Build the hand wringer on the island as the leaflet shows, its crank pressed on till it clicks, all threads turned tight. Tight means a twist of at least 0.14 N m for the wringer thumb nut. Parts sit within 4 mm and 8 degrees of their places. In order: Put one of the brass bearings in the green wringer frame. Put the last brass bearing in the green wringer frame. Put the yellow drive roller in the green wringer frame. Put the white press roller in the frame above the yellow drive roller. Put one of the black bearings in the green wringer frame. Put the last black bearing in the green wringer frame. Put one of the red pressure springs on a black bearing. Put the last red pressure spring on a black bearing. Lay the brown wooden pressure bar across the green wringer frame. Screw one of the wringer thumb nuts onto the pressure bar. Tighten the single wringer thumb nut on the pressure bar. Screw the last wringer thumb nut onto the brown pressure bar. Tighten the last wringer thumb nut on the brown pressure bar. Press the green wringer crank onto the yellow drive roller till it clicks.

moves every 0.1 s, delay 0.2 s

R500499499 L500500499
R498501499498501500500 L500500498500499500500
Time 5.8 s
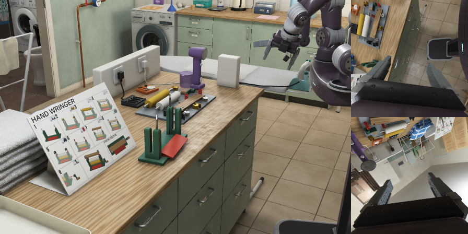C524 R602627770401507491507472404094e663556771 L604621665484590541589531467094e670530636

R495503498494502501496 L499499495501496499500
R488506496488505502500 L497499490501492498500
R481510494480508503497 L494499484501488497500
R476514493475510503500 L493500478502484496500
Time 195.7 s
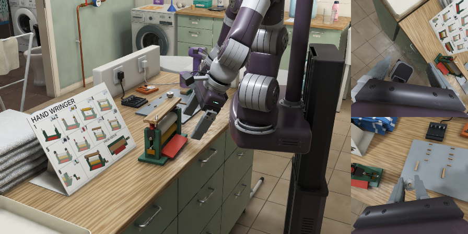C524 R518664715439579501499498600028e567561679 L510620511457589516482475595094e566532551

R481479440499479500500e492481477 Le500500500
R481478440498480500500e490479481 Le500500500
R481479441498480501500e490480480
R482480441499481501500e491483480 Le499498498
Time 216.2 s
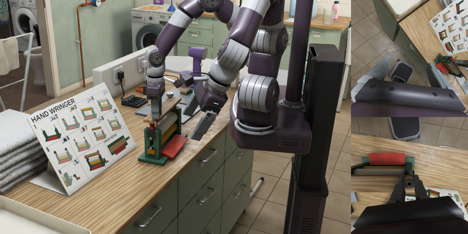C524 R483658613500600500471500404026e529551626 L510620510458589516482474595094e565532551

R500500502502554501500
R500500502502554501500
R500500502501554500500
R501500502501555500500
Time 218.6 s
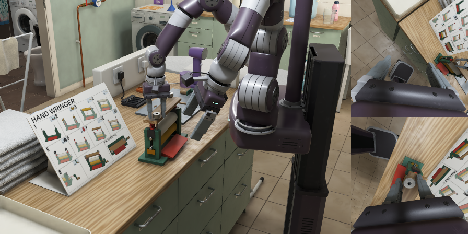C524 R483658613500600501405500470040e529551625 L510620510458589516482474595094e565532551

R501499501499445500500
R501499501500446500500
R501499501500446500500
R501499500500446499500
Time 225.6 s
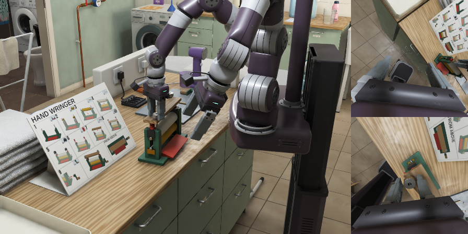C524 R482659613500600500425499566040e529551625 L510620510458589516482474595094e565532551

R501499500500445499500
R501500501500445499500
R501500501499446500500
R501499501499446499500
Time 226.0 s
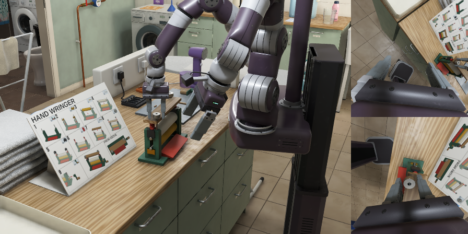C524 R482659613500600501400500491040e529551625 L510620510458589516482474595094e565532551

R501499501500445499500
R501500501500445500500
R501500501500446500500
R501499501500446499500
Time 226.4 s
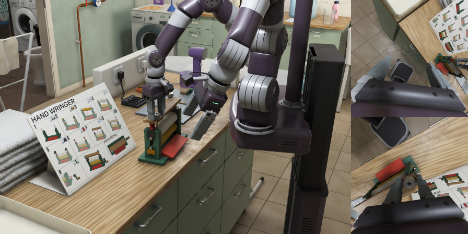C524 R482659613500600500439500421040e529551625 L510620510458589516482474595094e565532551

R501499500500445499500
R501499500499445499500
R501499501499446500500
R501499501500446500500
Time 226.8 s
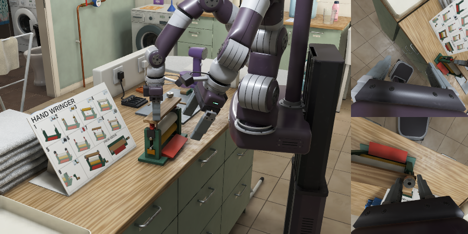C524 R482659613500600501516501401040e529552625 L510620510458589516482474595094e565532551

R501499501500446500500
R501499501500445500500
R501499501500445500500
R501500500500446499500
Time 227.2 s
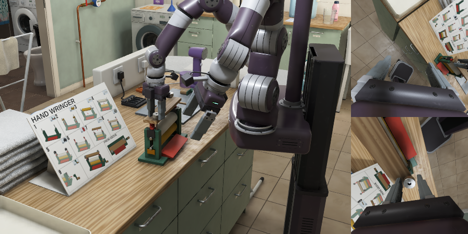C524 R482659613500600500583501444040e529552625 L510620510458589516482474595094e565532551

R500500500500446499500
R500499501500446500500
R501499501499445500500
R502499501499446500500
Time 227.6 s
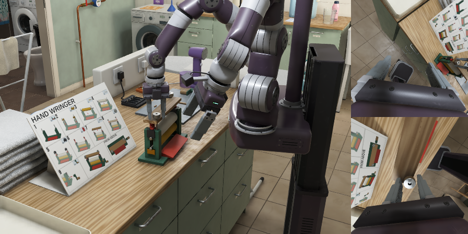C524 R482659613500600501597500523040e529552625 L510620510458589516482474595094e565532551

R501499501500446500500
R501499501500447500500
R501500500500457499500
R501500500500469500500
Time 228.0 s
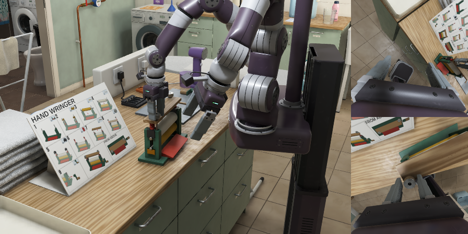C524 R482659613499600500550500587040e529552625 L510620510458589516482474595094e565532551

R501499501500483500500
hold
hold
hold
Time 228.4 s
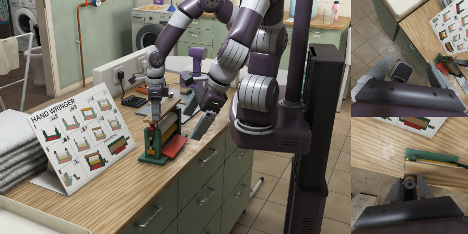C524 R482659613500600501503499600040e529552625 L510620510458589516482474595094e565532551

hold
R502500501500500500460
hold
hold
hold
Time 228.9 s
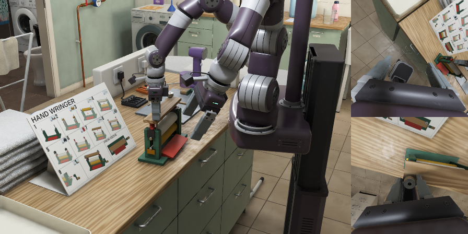C524 R482659613500600501503499600028e529552625 L510620510458589516482474595094e565532551

R502499501500502500500
R502499501500512500500
R502499501500524500500
R501499501500537501500
R501499501500548501500
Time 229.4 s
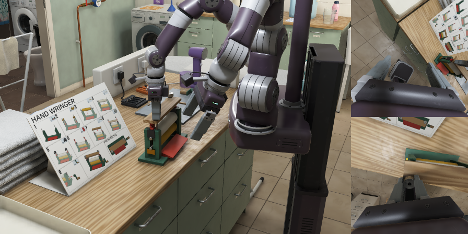C524 R482659613500600501510499599027e529552625 L510620510458589516482474595094e565532551

R501499501500554501500
R501499501500555500500
R501499501500554500500
R501499501501554500500
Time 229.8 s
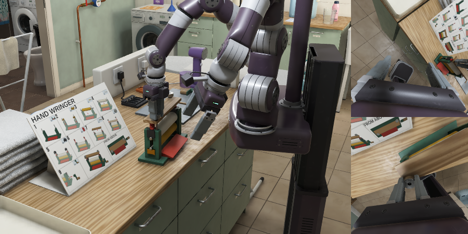C524 R483659613499600500570501572027e529552625 L510620510458589516482474595094e565532551

R501499501501554500500e497498499 Le500500500
R501499501500555500500
R501500501500555500500
R501500501500554501500
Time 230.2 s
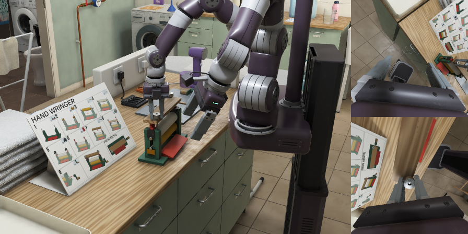C524 R483659613499600500600501498027e529551625 L510620510458589516482474595094e566532551

R501500501500554501500
R501500501501554501500
R501500501501555501500
R501500501501554501500
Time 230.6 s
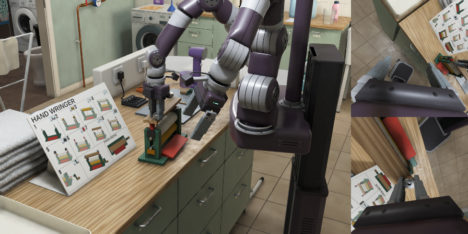C524 R483659613500600500567500426026e529551625 L510620510458589516482474595094e565532551

R501500501501554501500
R501500501501554501500
R501500501501554500500
R501500501501555500500
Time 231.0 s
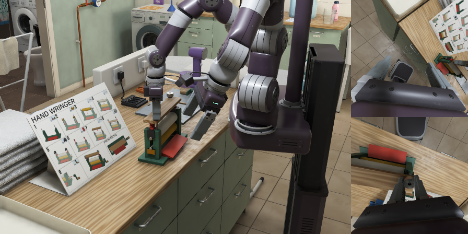C524 R483659613500600500491500400026e529551625 L510620510458589516482474595094e565532551

R501500502501555500500
R501500502501555500500
R501500502501554501500
R501500502501554501500
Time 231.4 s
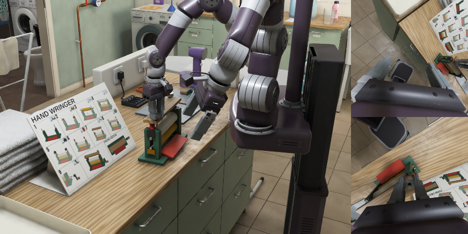C524 R483659613500600500421500439026e529551625 L510620510458589516482474595094e565532551

R501500502501554500500
R501500502501554500500
R501500502501555501500
R501500502501553501500
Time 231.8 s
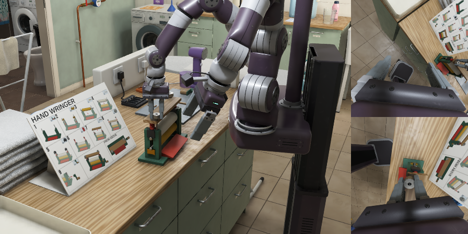C524 R483659613500600500401500516026e529552625 L510620510458589516482474595094e565532551

R502500502501543500500
R502500502501531500514
R502500502501517500500
hold
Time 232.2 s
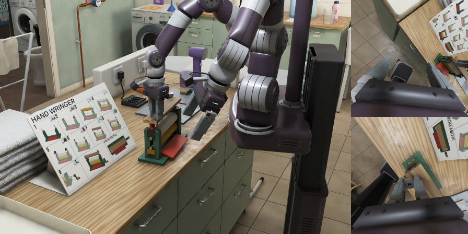C524 R482659613500600499439500579026e529552626 L510620510458589516482474595094e565532551

hold
R500499500500497500500
R500499500500487500500
R501499501500475500500
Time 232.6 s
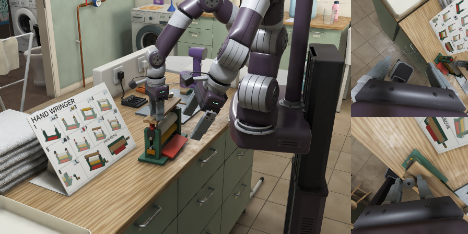C524 R483659613500600500452500588040e529552625 L510620510458589516482475595094e566532551

R501499501500460500500
R501499501500448500500
R501499500499443500500
R501499500499443499500
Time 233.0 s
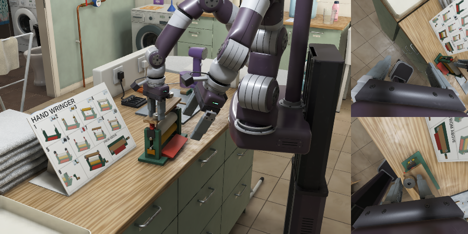C524 R483659613500600501423499564040e529552625 L510620510458589516482474595094e565532551

R501500501500443499500
R501500501500442500500
R501499501499442500500
R501499501499442499500
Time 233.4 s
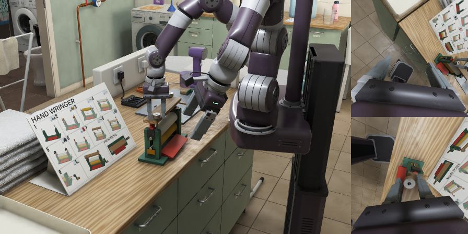C524 R483659613500600501401500484040e529552625 L510620510458589516482474595094e565532551

R501499501500442499500
R501500501500442500500
R501500500500443500500
R501499501500442499500
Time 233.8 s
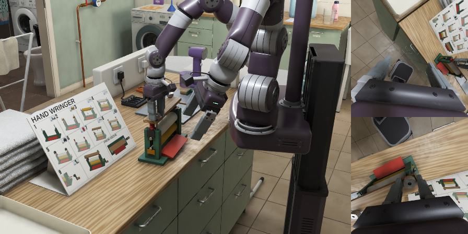C524 R483659613500600500449500414040e529552625 L510620510458589516482474595094e565532551

R501499501500442499500
R501500501500445500500
R501499500500455500500
R501499501500467500500
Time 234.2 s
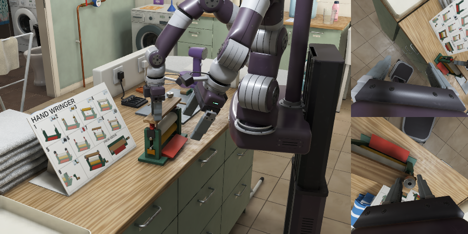C524 R483659613500600500533501406040e529552625 L510620510458589516482474595094e565532551

R501499501500482500500
hold
hold
R501499500500500500460
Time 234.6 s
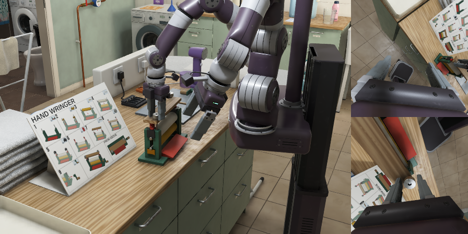C524 R483659613499600501575501434040e529552625 L510620510458589516482474595094e565532551

hold
hold
hold
R501500501500502500500
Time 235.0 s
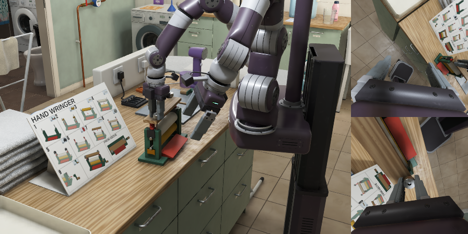C524 R483659613499600501576501435028e529552625 L510620510458589516482475595094e565532551

R501500501500512500500
R501500501500524500500
R501500501500537500500
R501500501500548501500
R501500501500553501500
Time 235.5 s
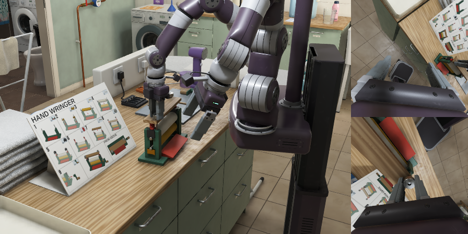C524 R483659613500600501563501422028e529552625 L510620510458589516482474595094e565532551

R501500501500554501500
R501500501500554501500
R501500501501554500500
R501500501501554500500
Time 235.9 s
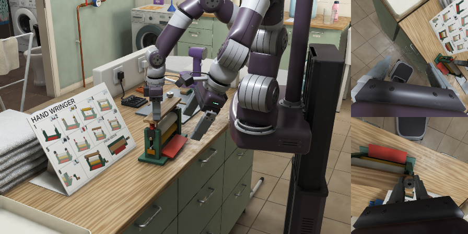C524 R483659613500600500492500400028e529552625 L510620510458589516482474595094e565532551

R501500501501552501500
R501500502500543501500
R501500502500531500500
R501500502500517500500
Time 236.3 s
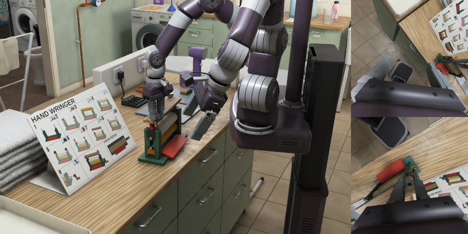C524 R483659613499600500422500437028e529552625 L510620510458589516482474595094e565532551

hold
hold
R501500502500505500500
R501500502500511500500
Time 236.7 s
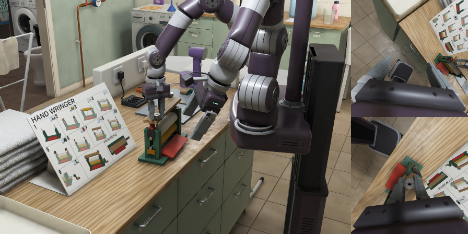C524 R483659613499600500407499463028e529552625 L510620510458589516482474595094e565532551

R501500502501513500500
R501500502501513500500
R501500502500513500500
R501500502500513500500
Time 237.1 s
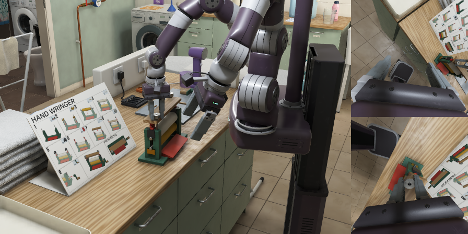C524 R483659613500600500403500475028e529552625 L510620510458589516482474595094e565532551

R501500502500513500500
R501500502500513500500
R501500501500513500500
R501500501500513500500
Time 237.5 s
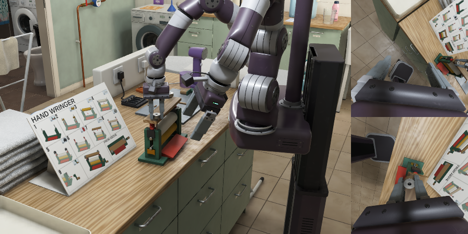C524 R483659613500600500400500495027e529552625 L510620510458589516482474595094e565532551

R501500500500513500500
R501500501500513500500
R501500501500513500500
R501500501501512500500
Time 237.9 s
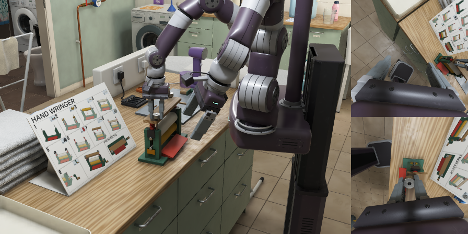C524 R483659613500600500401500515026e529552626 L510620510458589516482474595094e566532551

R501500501500510500500
R501500500500507500500
R501499501500497500500
hold
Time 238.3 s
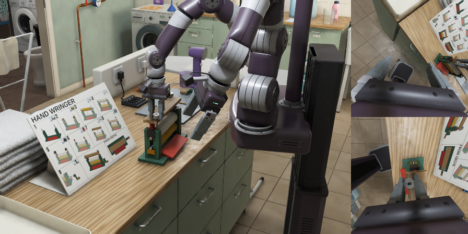C524 R483659613500600500405500531026e529552626 L510620510458589516482474595094e565532551

hold
hold
hold
R501499501500509500500
R501499501500517500500
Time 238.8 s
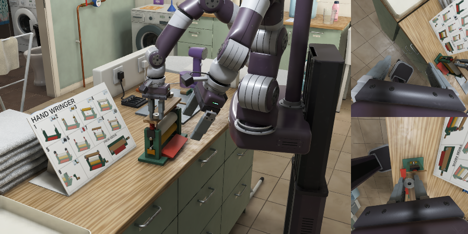C524 R483659613500600500404500529026e529552626 L510620510458589516482474595094e565532551

R501499501500513500500
hold
hold
R501499501500501500515
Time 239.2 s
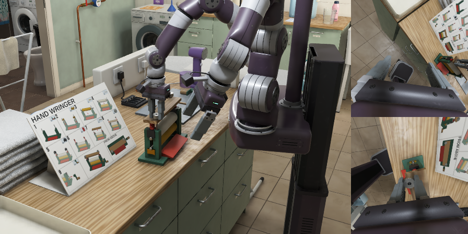C524 R483659613500600500410500544026e529552626 L510620510458589516482474595094e565532551

hold
hold
hold
hold
